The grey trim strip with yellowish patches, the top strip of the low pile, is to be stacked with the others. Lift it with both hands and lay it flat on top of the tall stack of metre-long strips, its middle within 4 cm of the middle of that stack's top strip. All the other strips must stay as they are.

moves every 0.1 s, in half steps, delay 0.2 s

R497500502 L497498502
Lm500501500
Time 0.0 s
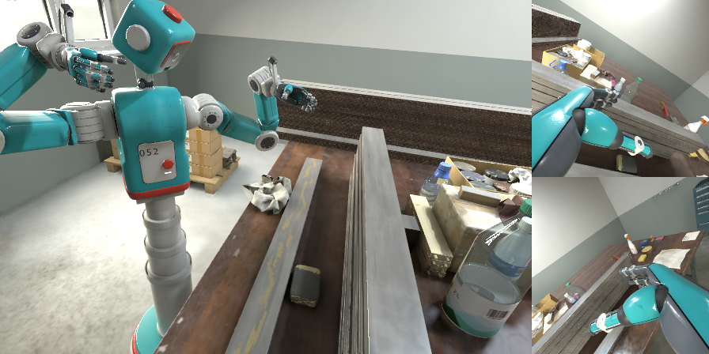C529 R438523377598515514512511401063t510492581i514569582m503570583r492570580l481569568e376552364 L523543424510514401401490489063t510508581i514431582m503430583r492430580l481431568e503586476

Li499500500m500513499r500507501l500501501
Lt500500499i497500499m500529490r500528496l501516505
Li497500498m501536475r501542478l504536497
Lt500500498i497500498m501526471r502533465l505540479
Lm501511480r501514472l503525470
Lr500502487l501506477
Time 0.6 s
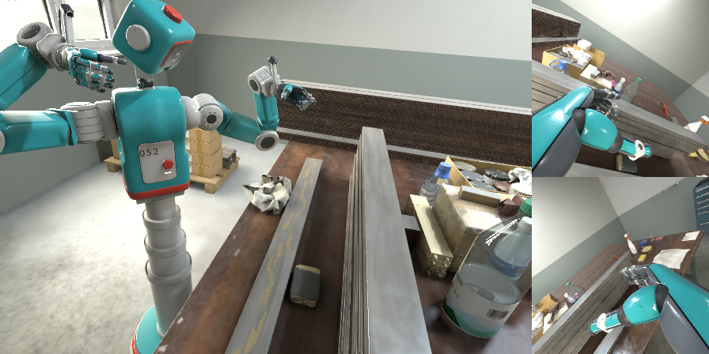C529 R438523378598515514512511401063t510492581i514569582m503570583r492570580l481569568e375552364 L523543424510514401401490489049t510507581i511432582m503465565r493467568l484460570e503586476

Lm500501496r500500497l500500490
Lm500500497r500500498
Rm500499500 Ll500500499
Ri499500500m500487499r500493501l500499501 Ll500500499
Rt500500499i497500499m500471490r500472496l501484505 Lr500500499
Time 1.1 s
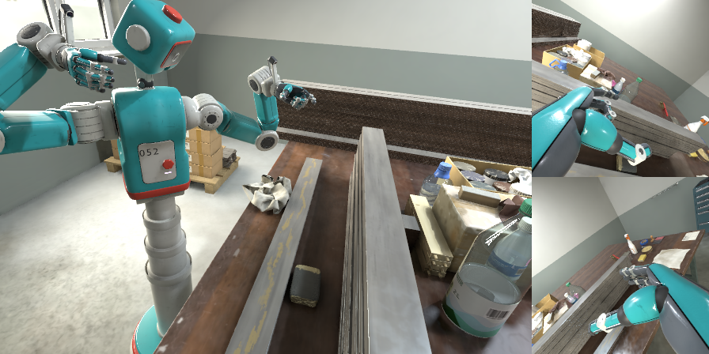C529 R438523378598515514512511401063t510492581i514569582m503570583r492570580l481569568e375552364 L523543424510514401401490489046t510507579i510431580m504471550r493474546l486475541e503586476

Ri496500498m501464475r501461481l504464497 Lr500500499l500500499
Rt500500498i497500498m502474472r502467465l505460479 Lr500500499
Rm501489480r502485469l503475470 Lr500500499
Rl501493477
Rm500499495l500500489
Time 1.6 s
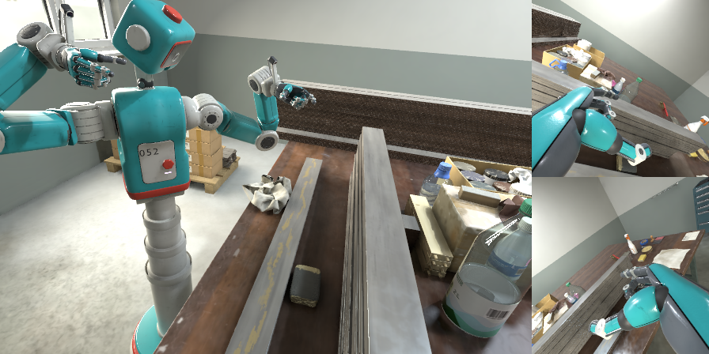C529 R438523378598515514512511401046t510493580i510568582m504530557r493527554l486527557e375552364 L523543424510514401401490489047t510507579i510431580m504471549r493474544l485474540e503586476

Li501501500
Rr500500499l500501498 Li505493498
Li506489496
Li504490496
Li502493497
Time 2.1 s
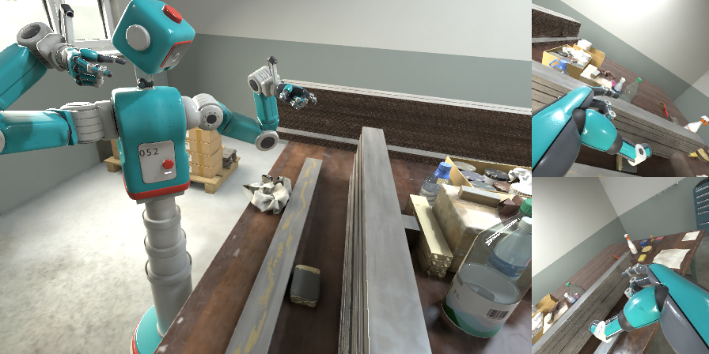C529 R438523378598515514512511401046t510493579i510569580m504529549r494527544l486526540e375552364 L523543424510514401401490489048t510507579i513427579m504471549r493474544l485474540e503586476

Li501496498
Li500497499
hold
hold
hold
hold
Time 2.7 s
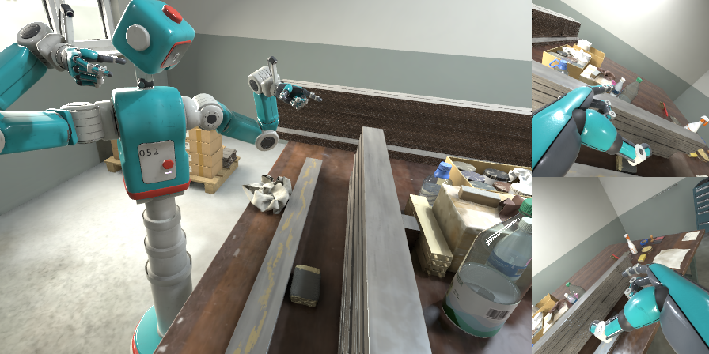C529 R438523378598515514512511401046t510493579i510569580m504529549r494527544l486526540e375552364 L523543424510514401401490489054t510507579i515417575m504471549r493474544l485474540e503586476

hold
L497498502
L495498503
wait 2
Ri501499500
Ri505507498
Ri505511496
Ri504510496
Ri502507497
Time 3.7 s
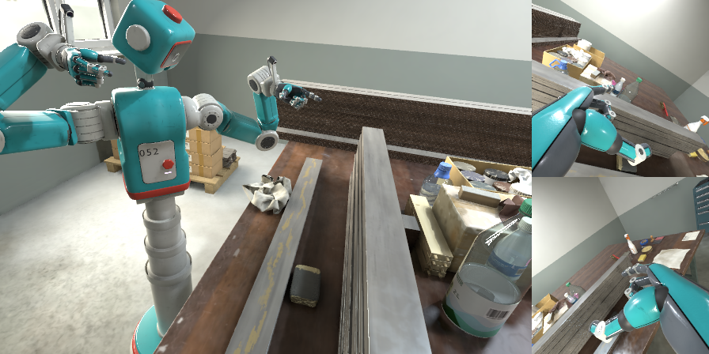C529 R438523378598515514512511401047t510493579i511570580m504529549r494527544l486526540e375552364 L523543425510514401401490489054t510507579i515417575m504471549r493474544l485474540e503586476

Ri501505498
hold
hold
hold
hold
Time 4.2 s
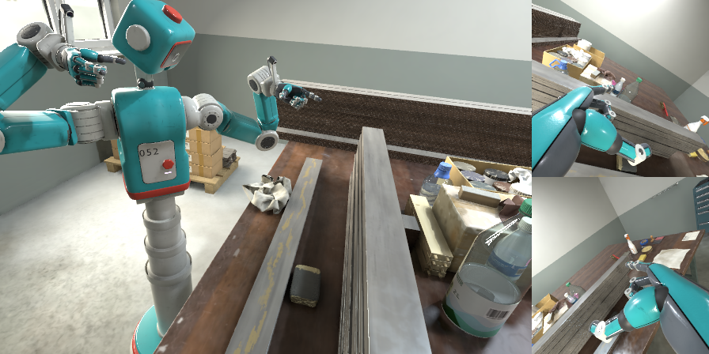C529 R438523378598515514512511401053t510493579i516584575m504529549r494527544l486526540e375552364 L523543425510514401401490489054t510507579i515417575m504471549r493474544l485474540e503586476

hold
hold
R495498503
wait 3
R509506496493496507500 L493496486505506497500
R522516490484490515500 L487494470510514493500
R535526484478484524500 L482496454515522490500
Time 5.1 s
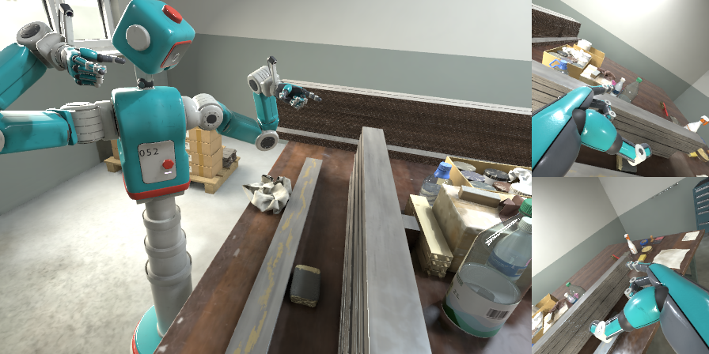C529 R438523378598515514513511401053t510493579i516583575m504529549r494527544l486526540e375552364 L522543424509514401401491489054t510507579i515417575m504471549r493474544l485474540e503586476

R544532480471482532500 L477496443519526490500
R555538478464478536500 L472500437523528487500
R561542476461476538500 L469506434527528487500
R564544474458474542500 L468514437530528487500
R566544476458474542500 L472518444530526487500
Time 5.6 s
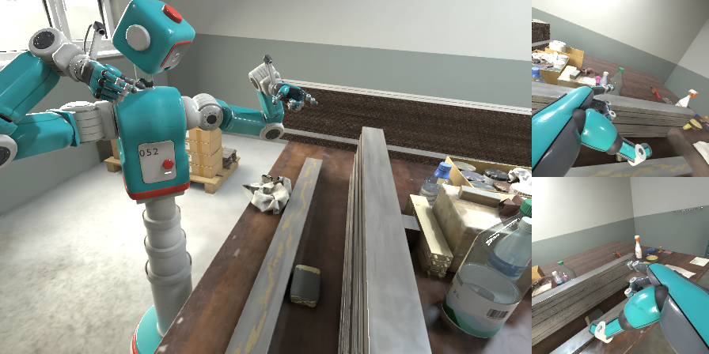C529 R450532373586545522529491405053t510493579i516583575m504529549r494527544l486526540e381554362 L517543410490531405401500510054t510507579i515417575m504471549r493474544l485474540e507577476

R564544477458476542500 L475524452531522489500
R564544477458476542500 L478530457531518489500
R564544477458474542500 L484534465531514492500
R564546477458474542500 L491538472531512492500
R565546479458474542500 L498540479531508492500
